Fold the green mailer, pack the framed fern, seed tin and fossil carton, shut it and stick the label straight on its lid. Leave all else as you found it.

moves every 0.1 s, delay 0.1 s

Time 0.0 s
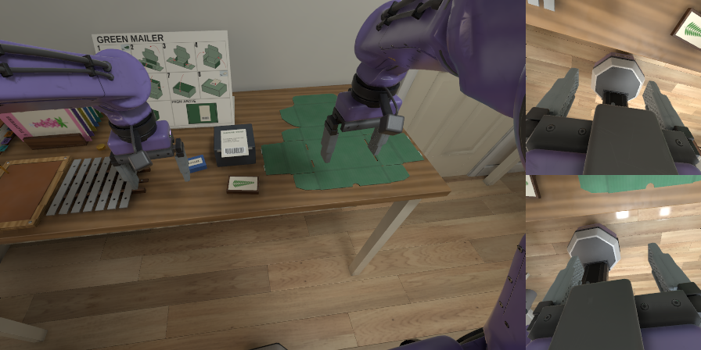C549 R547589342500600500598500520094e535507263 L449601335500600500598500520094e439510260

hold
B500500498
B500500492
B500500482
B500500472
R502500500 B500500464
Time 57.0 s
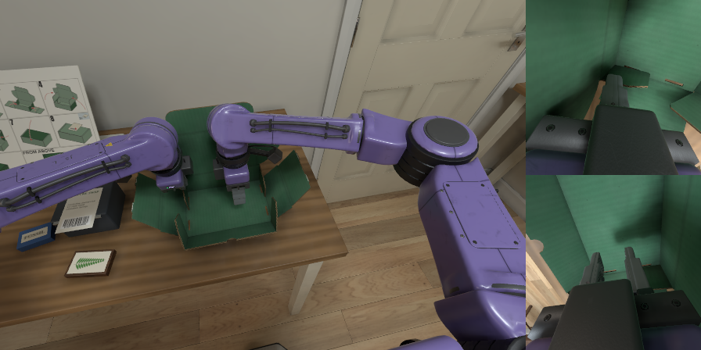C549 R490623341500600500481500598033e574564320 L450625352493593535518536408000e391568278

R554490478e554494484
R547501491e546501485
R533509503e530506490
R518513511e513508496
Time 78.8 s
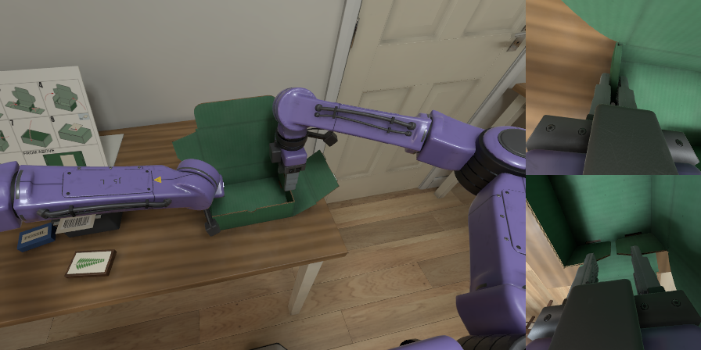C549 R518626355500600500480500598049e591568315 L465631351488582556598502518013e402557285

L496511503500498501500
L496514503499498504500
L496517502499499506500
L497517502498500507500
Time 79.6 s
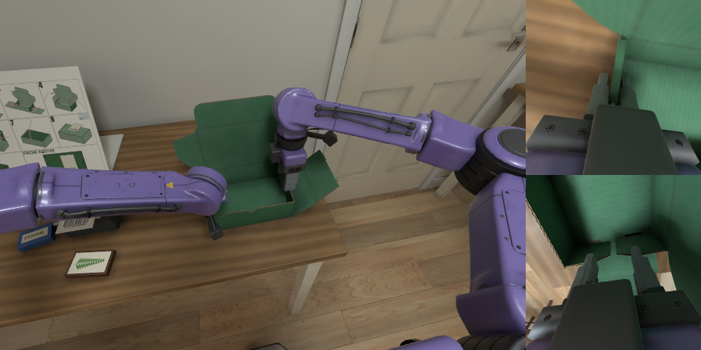C549 R518626355500600500480500598049e591568315 L464637351482581555598509520017e405558287

L498502501500500500492
L498502501500500501492
L498502501499500501492e501503501
L498502501499500502493e501502501
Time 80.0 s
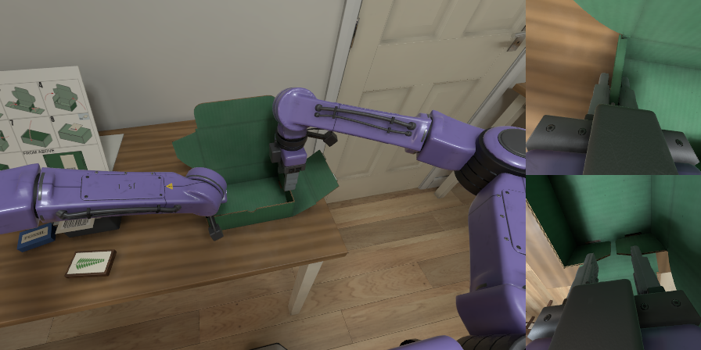C549 R517626355500600500479500598049e591568315 L464637351483581555598507520015e405559287

Le501502501
hold
hold
hold
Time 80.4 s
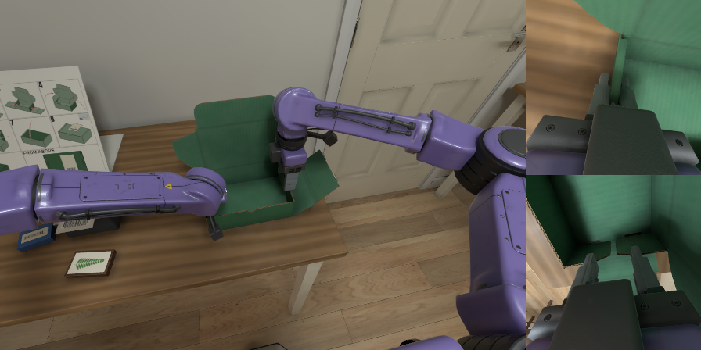C549 R518626355500600500479500598049e591568315 L464637351483582555598507520015e404559287

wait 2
L498506501502500504506
L498510501504500505500
hold
L498510501503500503506
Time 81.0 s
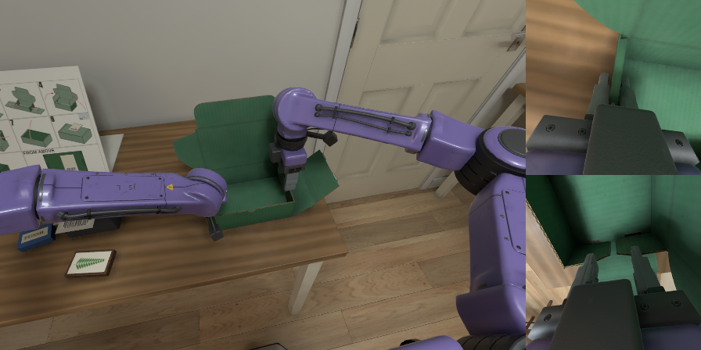C549 R518626355500600500479500598049e591568315 L464637351482580557598509520016e405559287

L498510500
L498509500501500503506
hold
hold
L498509500501500502500
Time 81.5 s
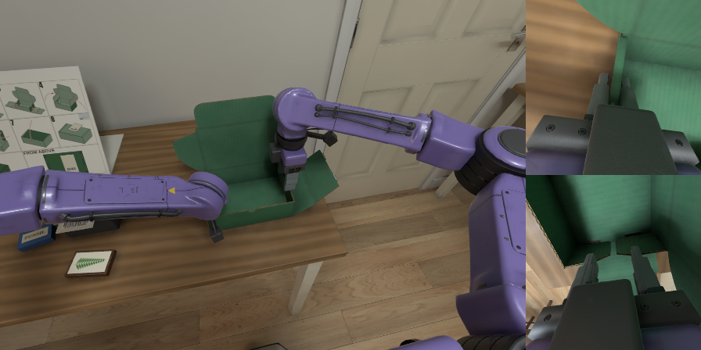C549 R517626355500600500479500598049e591568315 L464637351481579558598509520016e405559288

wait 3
L499514500
L499519500
L499520500
hold
L498513501
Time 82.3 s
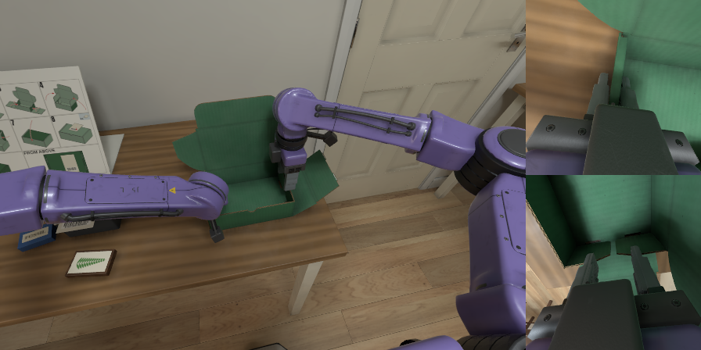C549 R518626356500600501480499598049e591568316 L464638352481580557598509520017e406560288

L498507501
L499506501
hold
L498505501
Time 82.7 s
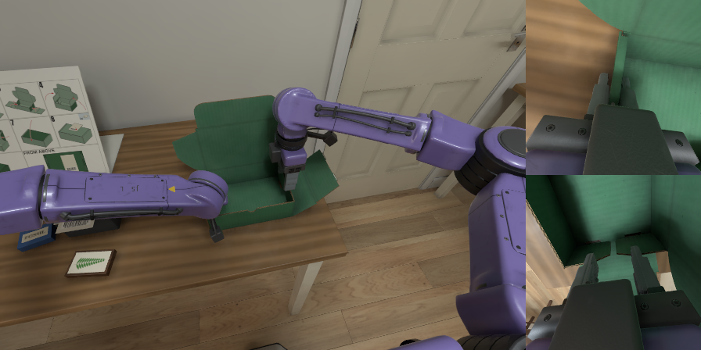C549 R518626355500600500479500598049e591568315 L464638351481581556598509520016e406559287

hold
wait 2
L498512501e502509503
L498518501
L498520501
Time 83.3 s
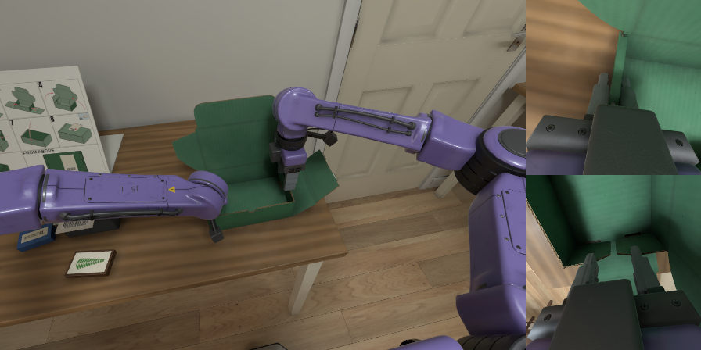C549 R517626355500600500479500598049e591568315 L464638351481580557598509520016e405560288

L498521501
hold
R499502503500500500500 L499502503500500500500
L499502503500500500500
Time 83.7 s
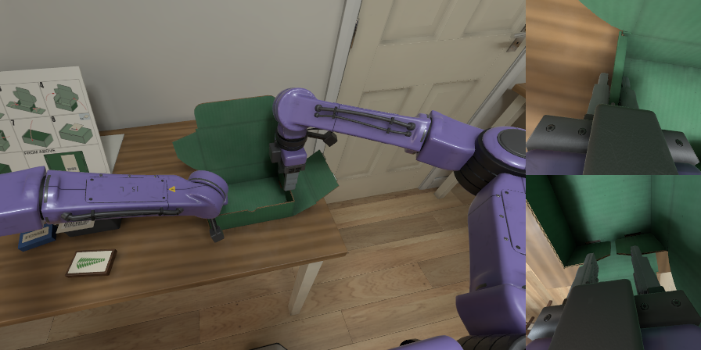C549 R518626356500600501480499598049e591568316 L464638351482581556598509520017e405560288

hold
hold
R500503502
hold
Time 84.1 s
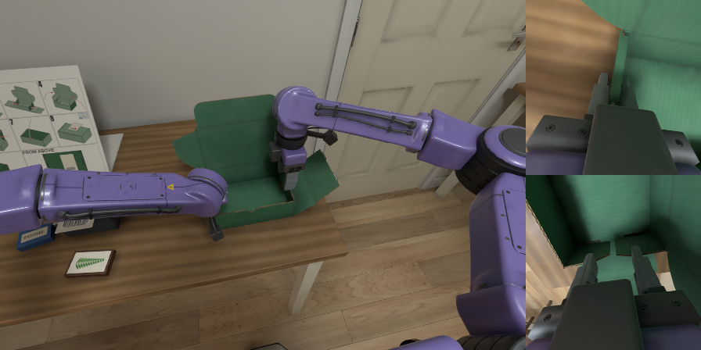C549 R518625355500600501480499598050e591567315 L464638351482582555598508520016e405559287

L499503502
L499504502504500504500
L499505502506501505500
hold
hold
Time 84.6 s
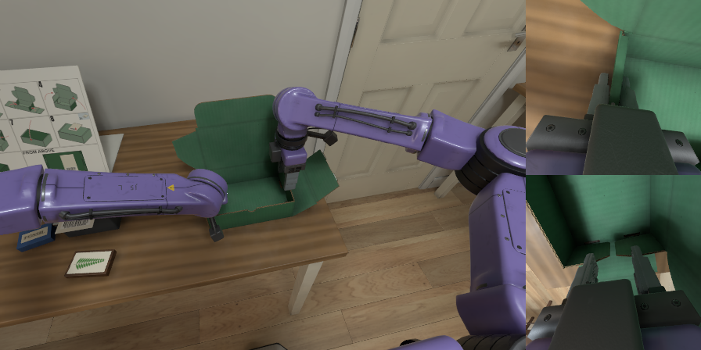C549 R518625355500600501480499598050e591567315 L464638351482581556598509519017e406559287

L500506502505500504500
hold
hold
hold
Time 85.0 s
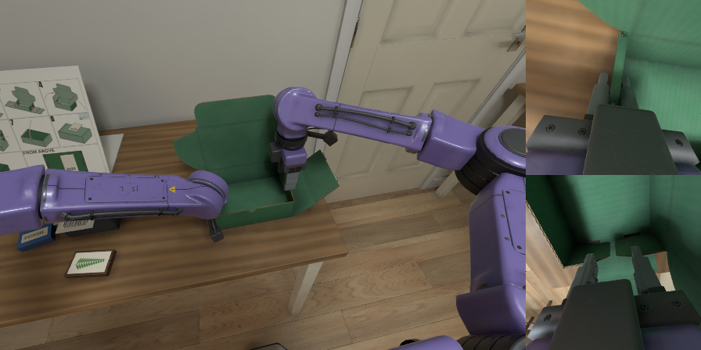C549 R518625355500600501480499598050e591567315 L464638351481580557598509519017e406559287

R499494500
R499485500500502501493
R499475502504509503500
R501472506510519507491
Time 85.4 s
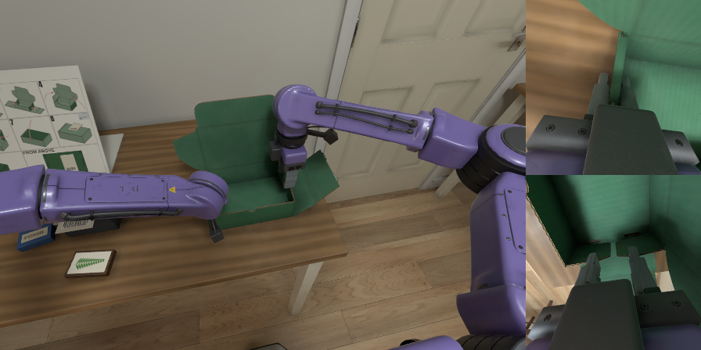C549 R517622355499600501482498598043e592565314 L465638351481580557598509519017e406559287

R502476510515531510500e521491488
R504482514517541513496e525496486
R507489515515547515500e524499486
R511494516510551517500e524498485
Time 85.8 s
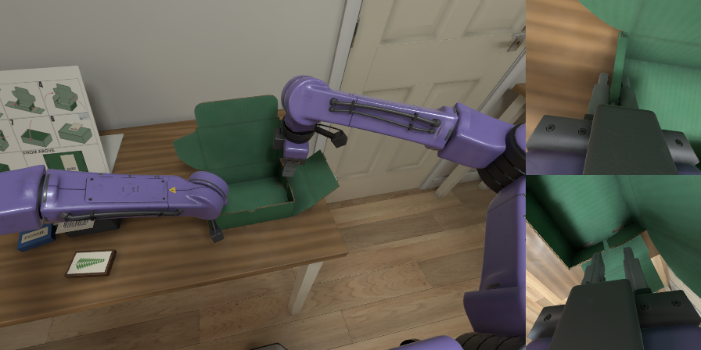C549 R518616358492598519519482597030e598563311 L464638351481580557598509519017e406559287

R521497516504552519500e527501482
R533499517497552520500e530504479
R547500518492551522500e536509473
R559501519488549523500
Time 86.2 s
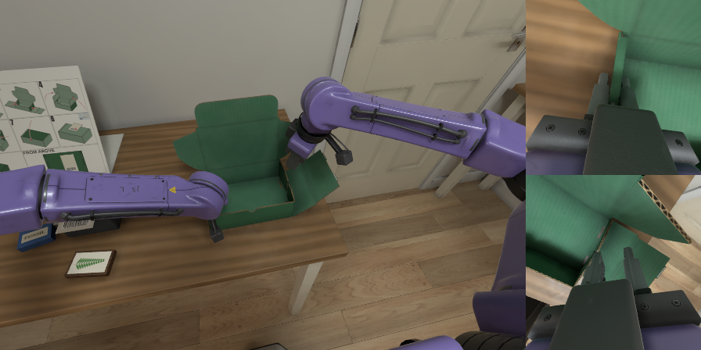C549 R526615363485595527569490571030e607564305 L465638351481580557598509519017e406559287

R567501519485546523500
R569502518483542523500
R559501515484534519500
R545501511487524515500
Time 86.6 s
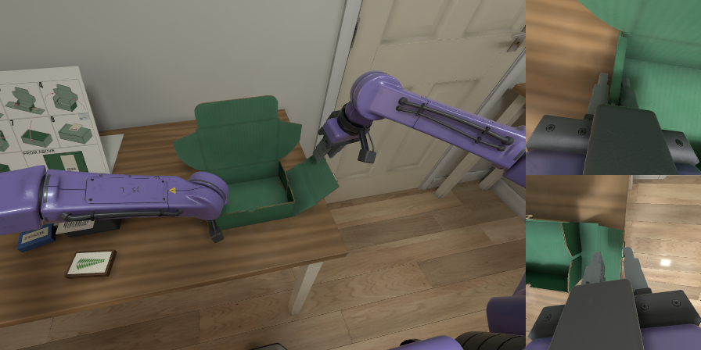C549 R546615368474594521593519532030e617567294 L464638351481580557598509519017e406559287

R527501507492514509500
R514501504
hold
hold
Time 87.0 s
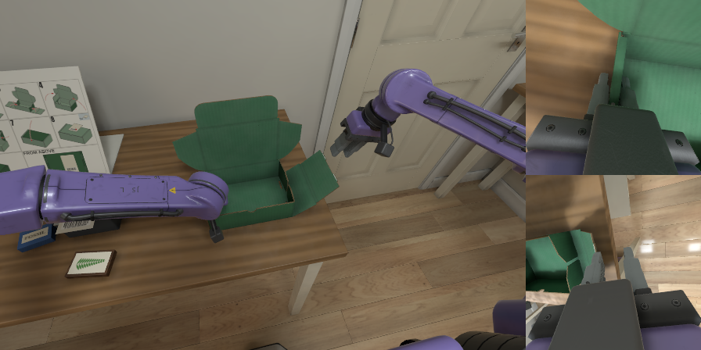C549 R553615369469593519594528519030e620568291 L464638351481580557598509519017e406559287

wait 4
R500501502
hold
hold
hold
R502507502499500503503
R504514502498500507506
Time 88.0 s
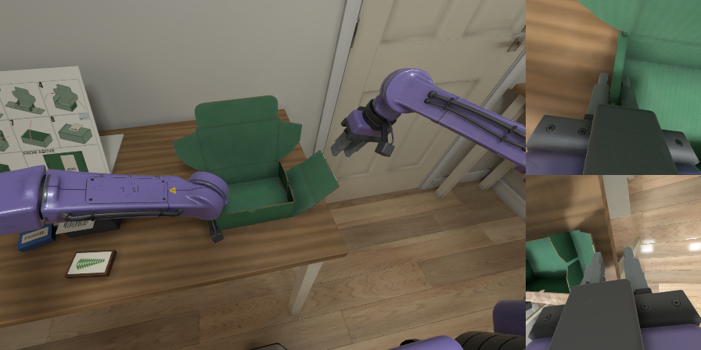C549 R553615370469593519594528519030e619568292 L464638351481580557598509519017e406559287

R504526502497500513500
R500535501496500517504
R487538498497500517500
R474532495497501515508
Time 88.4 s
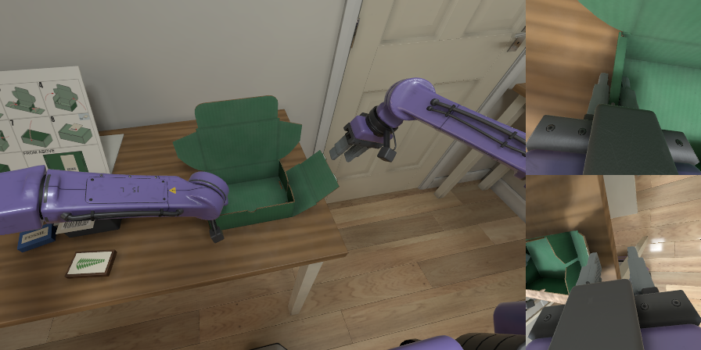C549 R553622370457589516590540518040e621571290 L464638351481580557598509519017e406559287

R463511493498501513500e498509505
R457490491498500511512
R451479491498500511500
R445481489497499512511
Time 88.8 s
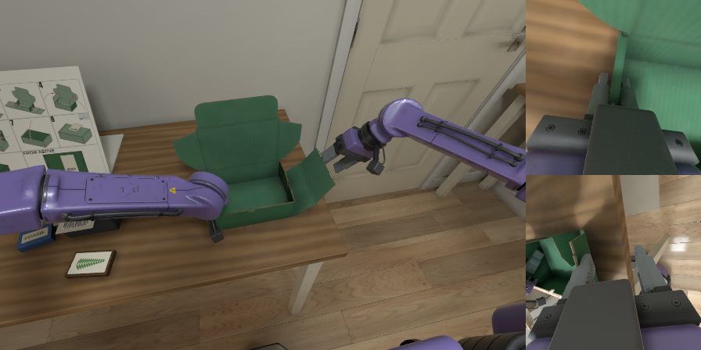C549 R544625368445582514584553516059e620573291 L464638351481580557598509519017e406559287

R439492488497499511500 L500507501
R439503488498500510500
R446505490499501508500
R454508491501502506492e489505514
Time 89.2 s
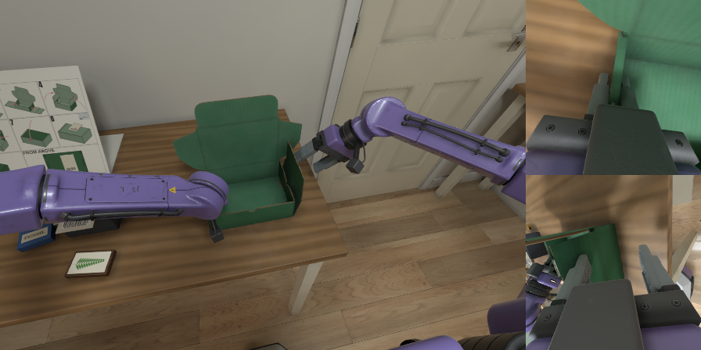C549 R526622364436576512577562515070e616572296 L465638351481580557598509519017e406559287

R463510493503503503500
R471513494506504499496
R479514495509504491500
R485516496511505483496
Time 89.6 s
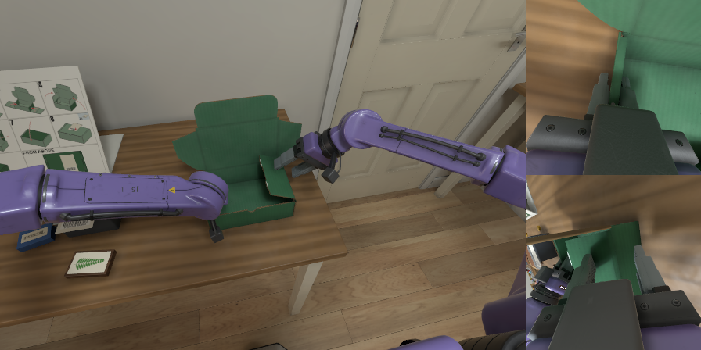C549 R515624362435574517576564515057e613573299 L464638351481580557598509519017e406559287

R492517498515506476500
R496518499518506471494e478485519
R497519500521506467500e470486524
R497519500523505464494
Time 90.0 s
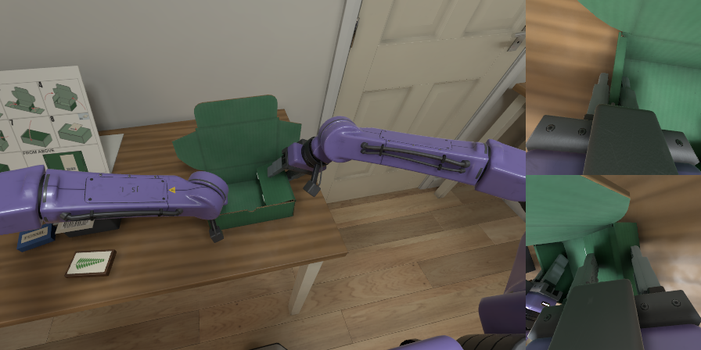C549 R512629361456584532590540518048e608568304 L464638351481580557598509519017e406559287

R499519502521503465500
R501518503518501468494
R505516504513501476500
R506514504509500485490
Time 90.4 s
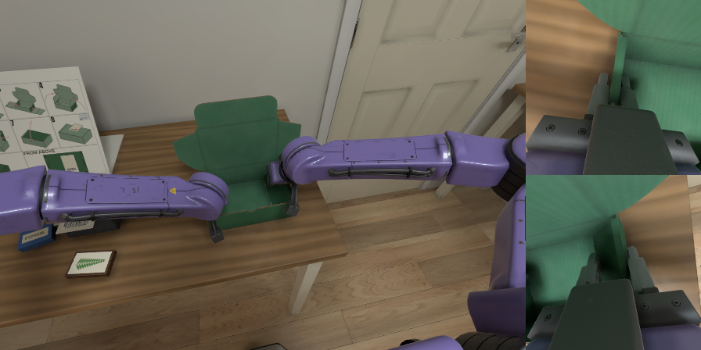C549 R513634361489585551598501520040e596564312 L464638351481580557598509519017e406559288

R507511503506500492483
R505509502503500496490
R507509502502501498490
R509509502501502499490
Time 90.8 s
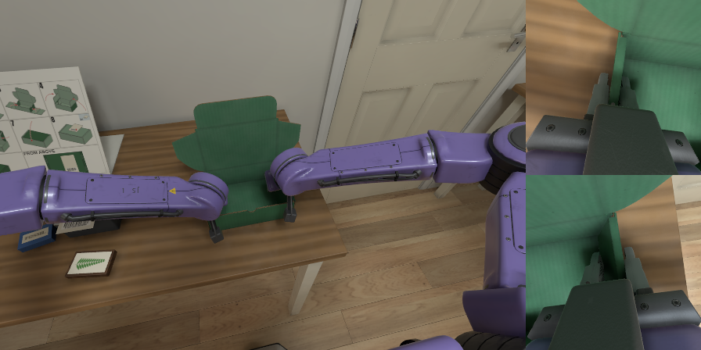C549 R515635362494582557597492521032e596564313 L464638351481579558598510520017e406559288

R509509502501502499490
R508509502501502498490
R507509503501502497490
R507509503500502496490
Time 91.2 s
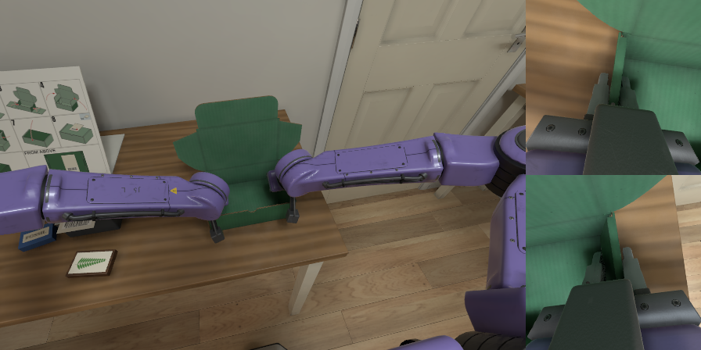C549 R515635362492582557598495521027e598564311 L465638351481579558598510519017e407559288

R507509503500502496490
R506509503500502495490
R506509502500502495490
R506509502500502495490
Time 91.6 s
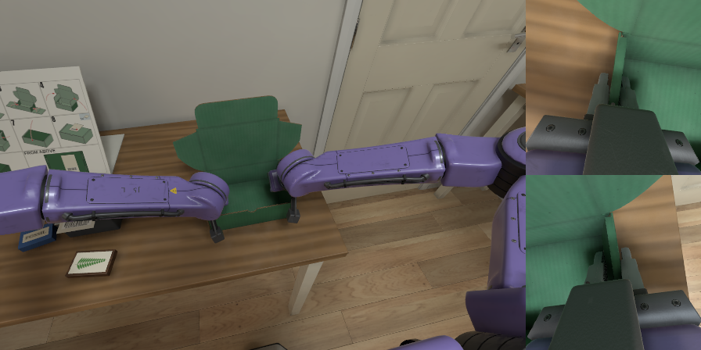C549 R516635362491581557598496521023e598564311 L464638351481579558598510519017e406559288

hold
R505509502500502495490
R504509502500502495490
R503509502500501496491
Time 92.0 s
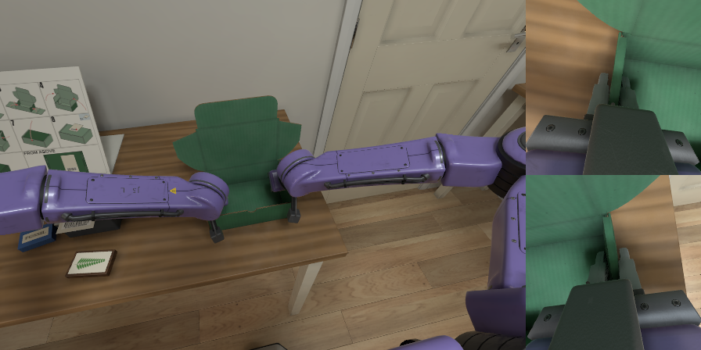C549 R516635362492581558598495520017e598564311 L464638351481579558598509519017e406559288

R502508501500501497492
R501508501500501497492
R501506501500501497493 L500507501
R500502501500500497493
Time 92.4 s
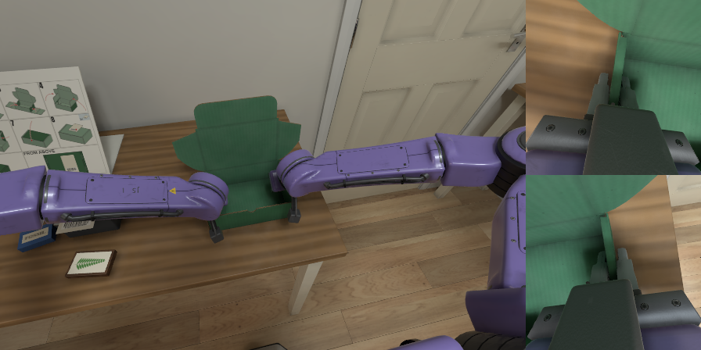C549 R517635362493581558598494520014e597564311 L464638351481579558598509519017e406559288

R500499502e496502502
Re499502501
hold
hold
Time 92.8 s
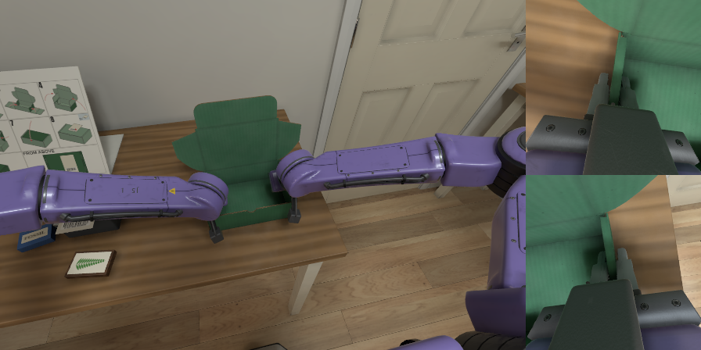C549 R516635362493581558598493521014e598565311 L464638351481579558598509519017e405559287

hold
hold
R500509501503501498506
R501516501505500497500
R501517501506500497500
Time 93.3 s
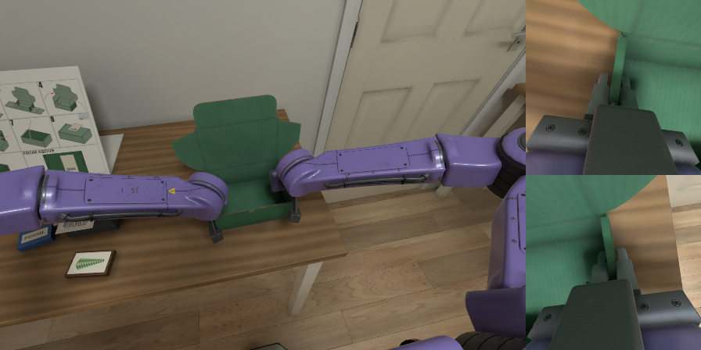C549 R516635362494581558598493521015e597565311 L464638351481579558598510520017e406559287

R500516500504500498506 L500507502
R500512500502501498506
hold
hold
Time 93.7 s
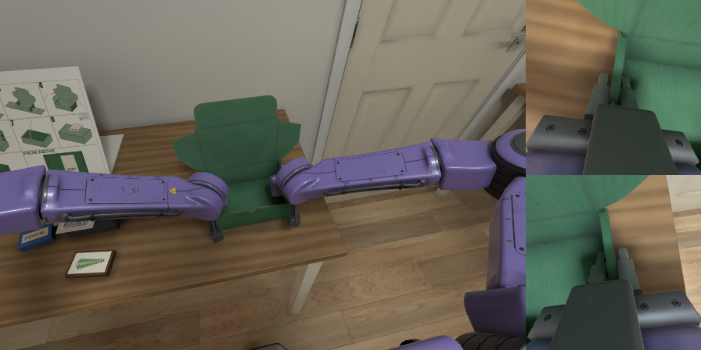C549 R517637362494579561597491521016e597566312 L464638351481579558598510520017e406559288

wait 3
R500514501
R500518501
R500520501
R500518501
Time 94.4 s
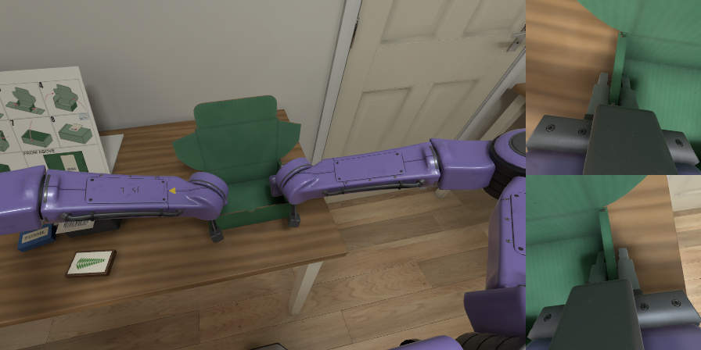C549 R517638362494579561597491521017e597566312 L464638352481579558598510520017e406559288

R500512501
R500506502
R500505502
hold
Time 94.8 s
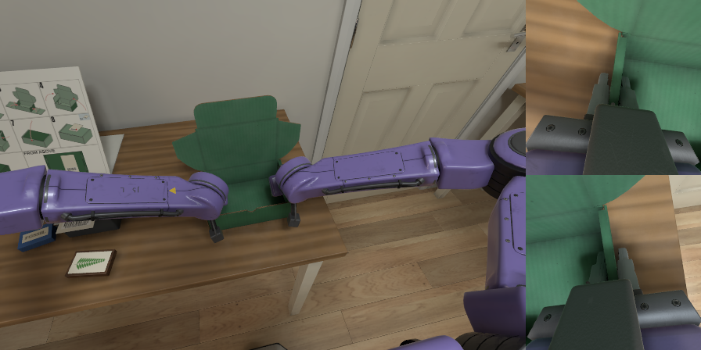C549 R517638362494580559597492521016e597566312 L464638351481579558598510520017e406559288

hold
hold
R499504502503500500492 L501507502503500501492
R499504502503500502510 L501506502504500499510
R498502503503500504506 L501504502504500497506e496507499
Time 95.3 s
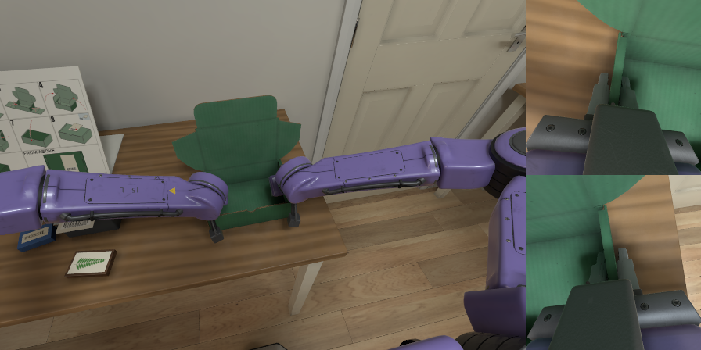C549 R517638362494580559598493520019e597566312 L464638351481579558598508520027e405559287

R499498502502500505509 L501501501504499496500
R500490498498500505500 L502492497501499495506
R503478494493501503505 L502480492496499494511
R508461489483501500500e510480490 L499462487485499493500e488480487
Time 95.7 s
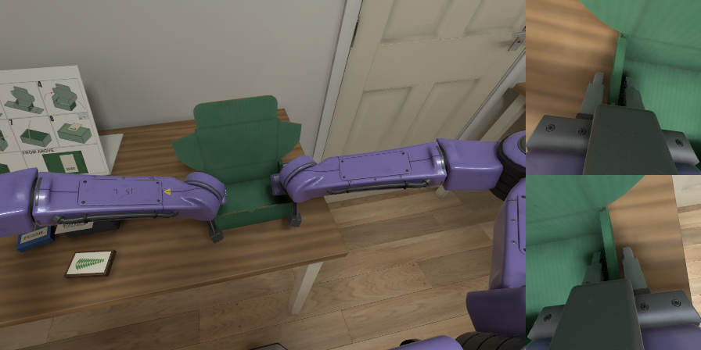C549 R517636360490581558598498521034e600565309 L465636350485580558598503520033e403558285

R514448485473500496500e507472490 L496447482475499492500e486475483
R525440489467495492500e506471489 L488448479470500492500
R534438495467486489500e504474490 L480459478471504494500
R537443502474473487500e506483491 L468475475476515499500
